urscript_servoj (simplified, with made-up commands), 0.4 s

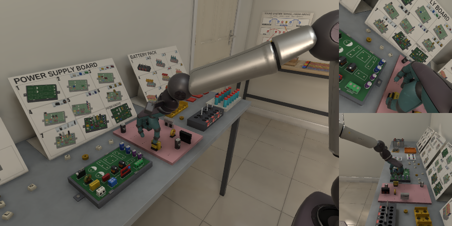R joints 15 27 35 93 -40 31 37, 621 109 857, 1 0 -100, 100 6 1, 27, tips 15 18 124, 15 76 125, 6 44 74, -10 40 66, -21 39 59. Torso joints 483. Base. Camera 182 515 1251, 58 -68 -45, -76 -65 2
servoj([0.2674, 0.4709, 0.6083, 1.6244, -0.7025, 0.5447, 0.6413])
rq_move(184)
set_thumb([0.015, 0.018, 0.124])
set_index([0.015, 0.076, 0.125])
set_middle([0.006, 0.044, 0.074])
set_ring([-0.010, 0.040, 0.066])
set_little([-0.021, 0.039, 0.059])
set_torso([0.483])
set_base([0.000, 0.000, 0.0000])

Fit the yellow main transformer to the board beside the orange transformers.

servoj([0.3576, 0.4650, 0.6238, 1.6632, -0.6633, 0.5042, 0.5523])
set_thumb([0.015, 0.019, 0.124])
set_index([0.015, 0.075, 0.125])
set_base([0.000, 0.000, -0.0002])
